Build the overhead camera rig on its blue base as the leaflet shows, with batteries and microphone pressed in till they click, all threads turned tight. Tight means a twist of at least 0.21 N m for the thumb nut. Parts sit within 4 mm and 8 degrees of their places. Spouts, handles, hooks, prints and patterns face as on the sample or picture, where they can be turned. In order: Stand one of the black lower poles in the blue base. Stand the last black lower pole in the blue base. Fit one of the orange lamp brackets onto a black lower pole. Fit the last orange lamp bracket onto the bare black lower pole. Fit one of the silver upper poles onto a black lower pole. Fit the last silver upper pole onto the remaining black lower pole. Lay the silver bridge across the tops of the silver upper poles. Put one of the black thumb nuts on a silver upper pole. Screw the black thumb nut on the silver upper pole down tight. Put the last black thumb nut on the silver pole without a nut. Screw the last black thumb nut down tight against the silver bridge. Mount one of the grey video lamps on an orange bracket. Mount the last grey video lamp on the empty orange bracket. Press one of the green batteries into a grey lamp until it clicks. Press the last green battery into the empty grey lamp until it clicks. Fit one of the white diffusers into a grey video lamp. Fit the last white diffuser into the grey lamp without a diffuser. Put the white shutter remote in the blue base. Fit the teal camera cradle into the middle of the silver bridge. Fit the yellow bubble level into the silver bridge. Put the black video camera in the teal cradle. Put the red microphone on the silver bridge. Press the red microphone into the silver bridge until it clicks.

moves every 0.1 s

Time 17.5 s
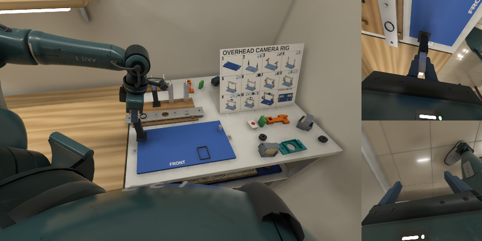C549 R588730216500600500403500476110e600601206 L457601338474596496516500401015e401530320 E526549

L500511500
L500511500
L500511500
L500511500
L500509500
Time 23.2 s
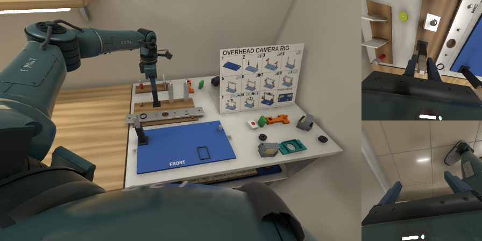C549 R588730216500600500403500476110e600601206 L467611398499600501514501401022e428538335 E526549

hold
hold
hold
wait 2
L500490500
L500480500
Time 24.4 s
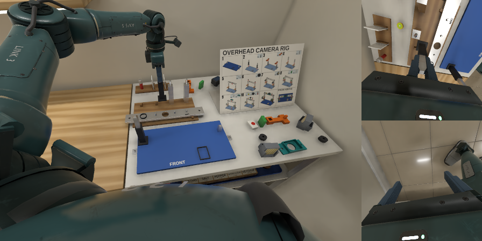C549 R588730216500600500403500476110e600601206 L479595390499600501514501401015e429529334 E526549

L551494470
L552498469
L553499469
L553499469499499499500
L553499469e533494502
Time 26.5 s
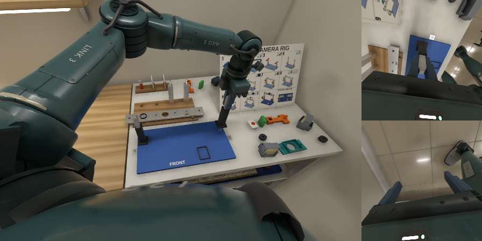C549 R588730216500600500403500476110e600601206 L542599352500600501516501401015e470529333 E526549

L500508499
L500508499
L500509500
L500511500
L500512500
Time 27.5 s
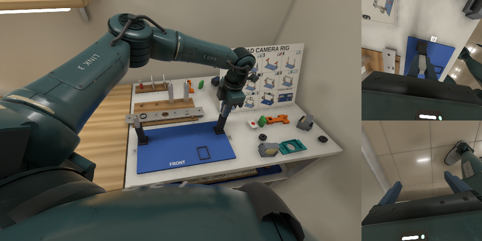C549 R588730216500600500403500476110e600601206 L543610352500600501516501401015e472534334 E526549

hold
L500501500501500500500
hold
hold
L500500500500500500500
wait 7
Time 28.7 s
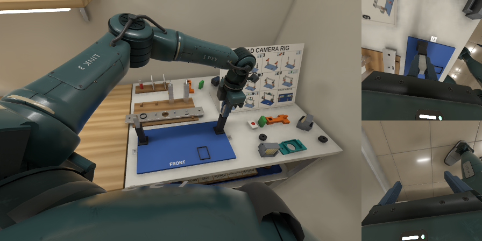C549 R588730216500600500403500476110e600601206 L543610352500600501516501401015e472534334 E526549

L500499500500500500515
L500500500
hold
hold
hold
L500495500
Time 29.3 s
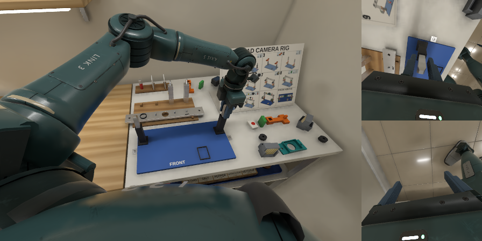C549 R588730216500600500403500476110e600601206 L543610352500600501516501401030e472534334 E526549

L500488500
L500481500
L500476500
L499474500
L499474500500499499500
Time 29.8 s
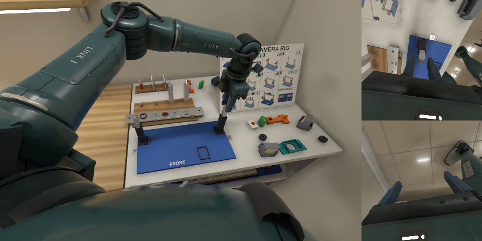C549 R588730216500600500403500476110e600601206 L542599352500600501516501401030e470529333 E526549

L491482506501497497500
L479494517502494494524
L469510525503491491500
L465521529503489488500
L467525527502489488500
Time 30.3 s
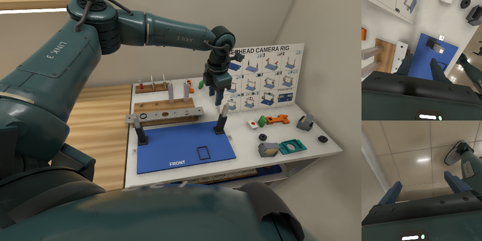C549 R588730216500600500403500476110e600601206 L530599361513599506529502404051e452529336 E526549

L471523524502491491500
L477517518501493494500
L484511512501496496500
L491507507501498498500
hold
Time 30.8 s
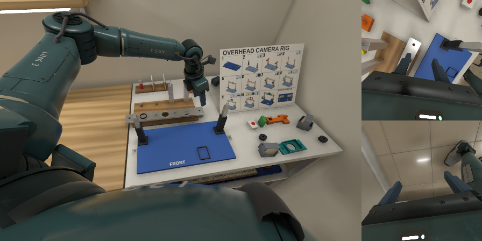C549 R588730216500600500403500476110e600601206 L519608370523597510540500408054e439534336 E526549

hold
hold
B502498498
B506493493
B512486486
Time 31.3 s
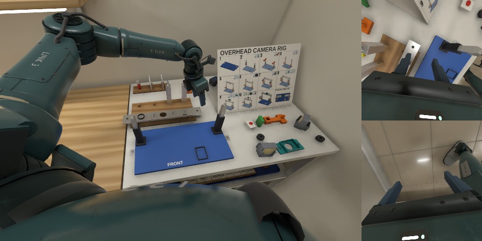C549 R589730216500600500403500476110e599601206 L519608370523597510540500408054e438534336 E526549

B518480480
B522474475
B526470470
B528467467
B529465466
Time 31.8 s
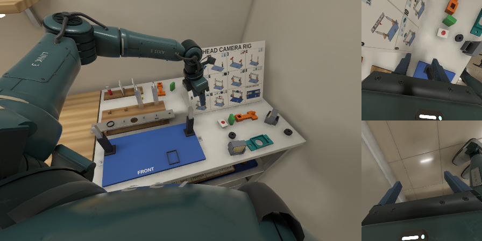C549 R588730216500600500403500476110e600601206 L519608370523597510540500408054e439534336 E526549

B529465466
B528467467
B525471470
B521475475
B517480480
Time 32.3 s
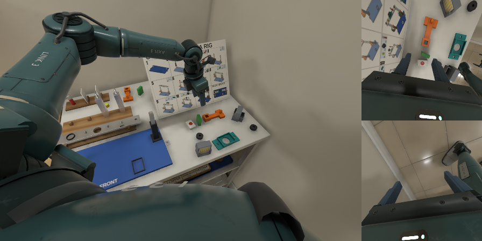C549 R588730215500600500403500476110e598601206 L519608370523597510540500408054e437534336 E526549

B512487486
B506494493
hold
L499499499500500499500
L500500500
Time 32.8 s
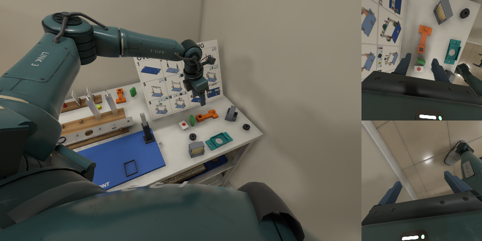C549 R588730216500600500403500476110e600601206 L519608370523597510540500408054e439534337 E526549

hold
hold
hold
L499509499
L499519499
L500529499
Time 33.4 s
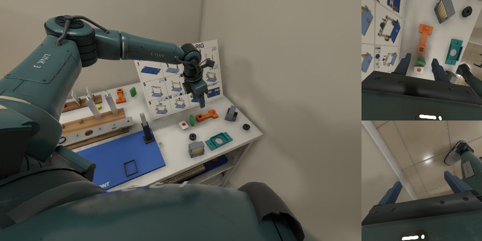C549 R588730216500600500403500476110e600601206 L519612370524597510540500408054e439536337 E526549

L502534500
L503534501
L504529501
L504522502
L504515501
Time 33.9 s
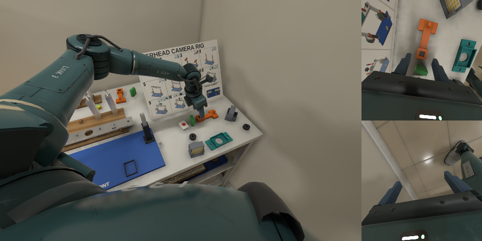C549 R588730216500600500403500476110e600601206 L521628370524597510540500408054e444545337 E526549

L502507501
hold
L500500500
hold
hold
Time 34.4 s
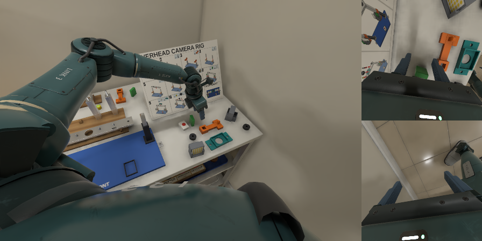C549 R588730216500600500403500476110e600601206 L521630371524597510540500408054e445546337 E526549

hold
L500495492
L500489483
L499482473500499500500
L500480466500498500500e489482500
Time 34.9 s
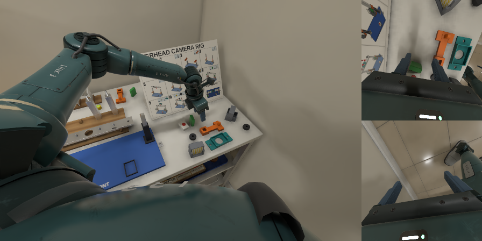C549 R588730216500600500403500476110e600601206 L521627365524597510540500408054e441543337 E526549

L503494472e498491501
L505512483e507501501
L506519493e510508501
L504515499
L502508501
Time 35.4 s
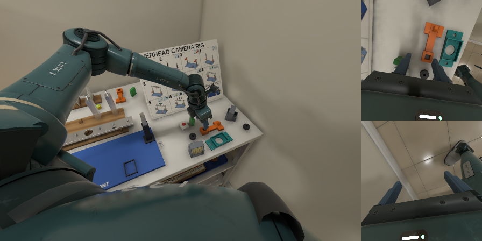C549 R588730216500600500403500476110e600601206 L523628355524597511541500409054e443542337 E526549

L501503501
hold
L500500500
hold
hold
L502504492501500500500
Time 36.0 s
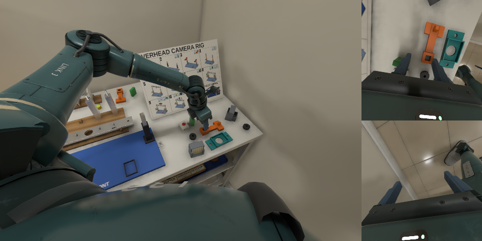C549 R588730216500600500403500476110e600601206 L524629355524597511541500409054e443542337 E526549

L504508485501500501500
L506515488
L506521496
L504519501
L502512501
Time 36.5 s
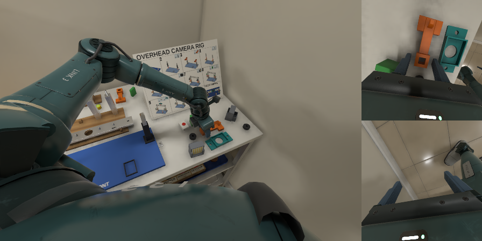C549 R588730215500600500403500476110e600601206 L526637351523597511541501409054e448547337 E526549

L501505501
hold
hold
L500500500500500500460
L500500500500500500460
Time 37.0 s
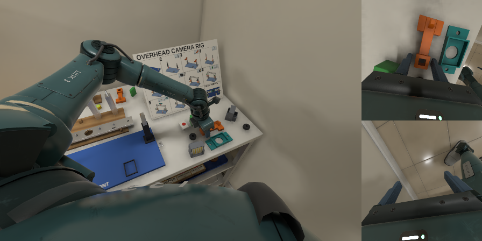C549 R588730216500600500403500476110e600601206 L526639351523597511541501409044e448548337 E526549

L500500500500500500460
L500500500500500500460
hold
hold
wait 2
L500491500
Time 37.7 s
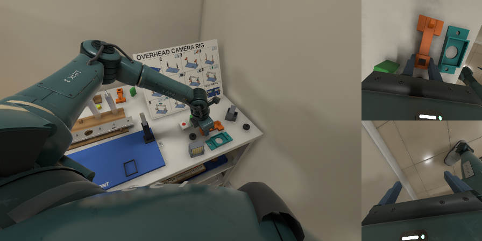C549 R588730216500600500403500476110e600601206 L526639351523597511541501409031e448548337 E526549

L499481499500501500500
L496472499500507501500
L489468498500514502500
L479466498500520503500
L470468497500525504500
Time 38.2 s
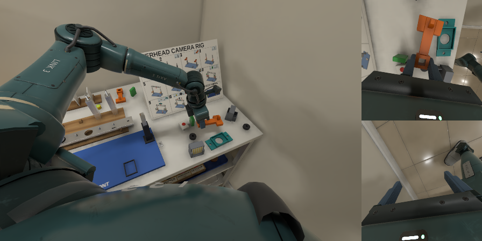C549 R588730216500600500403500476110e600601206 L519622351522597507518503402031e440540337 E526549

L467471496499528503500e468482494
L467473496499530503500
L468475496499530502500
L468477497498530502500
L468477497498530501500
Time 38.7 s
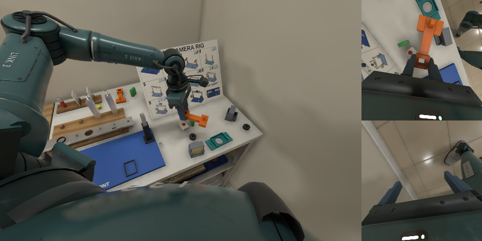C549 R588730216500600500403500476110e600601206 L501608349517598494463500407031e423533333 E526549

L467478497498529500500
L466479497498529499500
L464479496498530499500
L464479496498528498500
L464480497498525498500e476498485
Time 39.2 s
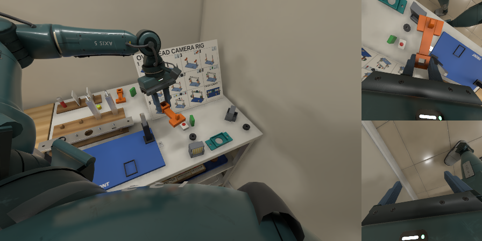C549 R588730216500600500403500476110e600601206 L484598347513598483424499436031e408532325 E526549

L467483497498522498500e480497486
L472486498498517498500
L480494499498511499500
L489502499499505500500
L496504499500502500500
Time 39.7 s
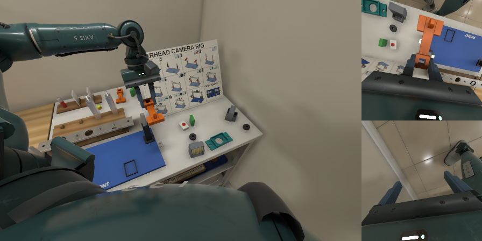C549 R588730215500600500403500476110e600601206 L470593346510597477409500459031e400532320 E526549

L499502500
hold
L500501501
hold
L500500500
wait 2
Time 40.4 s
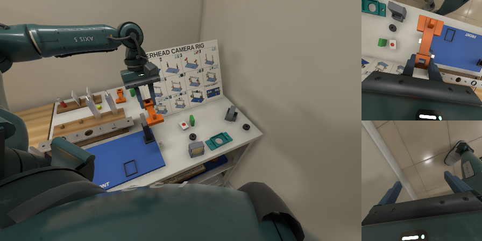C549 R588730216500600500403500476110e600601206 L470593346511597477409500459031e400533320 E526549

L494501493
L488502487
L487502486
L489503489
L494506493
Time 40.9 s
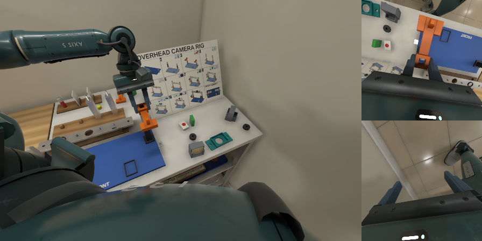C549 R588730216500600500403500476110e600601206 L465594341511597477409501459031e394535315 E526549

L497507497
L499508499
L500509500
L500511500
L500512500
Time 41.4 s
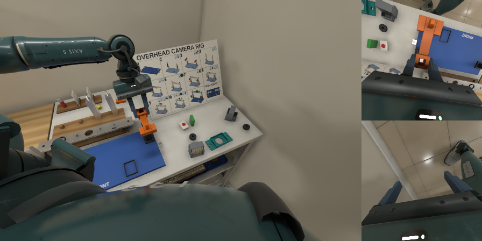C549 R588730216500600500403500476110e600601206 L464599340511597477409500459031e394536315 E526549

L500513500
L500513500
L500513500
L500513500
L500513500
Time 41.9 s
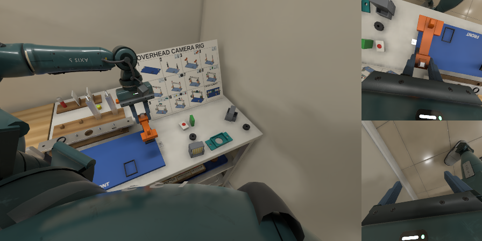C549 R588730216500600500403500476110e600601206 L464606340511597477409500459031e395537315 E526549

L500512500
L500510500
L500507500
hold
hold
